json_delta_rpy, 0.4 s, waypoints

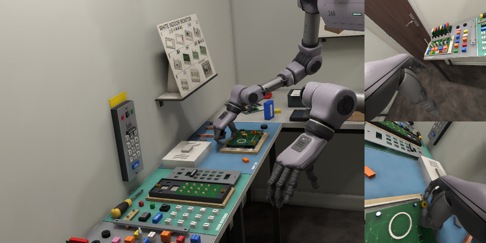R 372 -400 29, 0 0 -100, 100 5 0, 12, tips 14 27 108, 22 64 109, 5 44 74, -11 40 66, -27 38 60. L 592 423 222, 0 0 -100, -100 0 0, 96, tips 15 12 123, 26 -105 124, 5 -106 125, -16 -106 122, -40 -102 103. Base. Camera 1112 1197 706, -31 -90 -30, -93 36 -11

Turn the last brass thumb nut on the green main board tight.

{"right": {"position": {"x": -20.0, "y": 7.1, "z": 0.3}, "rotation": {"roll": 0.1, "pitch": -0.1, "yaw": -0.1}, "grip": 0.11, "thumb": {"thumb_x": 1.6, "thumb_y": 2.0, "thumb_z": 0.1}, "index": {"index_x": -0.2, "index_y": 0.3, "index_z": 0.5}, "middle": {"middle_x": 0.0, "middle_y": 0.0, "middle_z": -0.8}, "ring": {"ring_x": 0.0, "ring_y": 0.0, "ring_z": 0.1}, "little": {"little_x": 0.0, "little_y": 0.0, "little_z": 0.1}}, "left": {"position": {"x": 0.6, "y": 1.4, "z": 0.8}, "rotation": {"roll": 0.1, "pitch": 0.0, "yaw": 0.0}}, "base": {"forward": 0.1, "left": 0.1, "turn_left": 0.0}}
